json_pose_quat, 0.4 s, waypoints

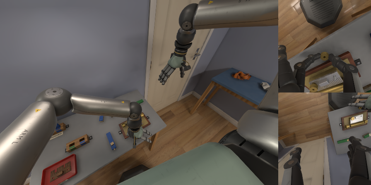R 502 -379 350, 0 0 -100, 0 100 0, 126, tips 0 -75 145, 23 74 147, 0 74 147, -23 74 147. L 352 -84 31, 0 0 -100, 42 91 0, 19, tips 0 19 145, 23 -100 132, 0 -17 146, -23 -100 131. Base. Camera 132 -30 697, 66 -23 -71, -34 -94 0
{"right": {"position": [0.502, -0.379, 0.350], "rotation": [0.001, 0.000, -1.000, -0.001], "gripper": 0.126, "thumb": [0.000, -0.075, 0.145], "index": [0.023, 0.074, 0.147], "middle": [0.000, 0.074, 0.147], "ring": [-0.023, 0.074, 0.147]}, "left": {"position": [0.352, -0.084, 0.031], "rotation": [0.001, -0.216, -0.976, 0.000], "gripper": 0.019, "thumb": [0.000, 0.019, 0.145], "index": [0.023, -0.100, 0.132], "middle": [0.000, -0.017, 0.146], "ring": [-0.023, -0.100, 0.131]}, "base": [0.000, 0.000, 0.000]}

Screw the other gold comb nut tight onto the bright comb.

{"right": {"position": [0.502, -0.379, 0.351], "rotation": [0.000, 0.000, -1.000, -0.001]}, "left": {"position": [0.388, -0.080, 0.084], "rotation": [0.001, -0.244, -0.970, 0.000], "gripper": 0.003, "thumb": [0.000, 0.005, 0.139], "index": [0.023, -0.089, 0.139], "middle": [0.000, 0.005, 0.137], "ring": [-0.023, -0.090, 0.139]}}
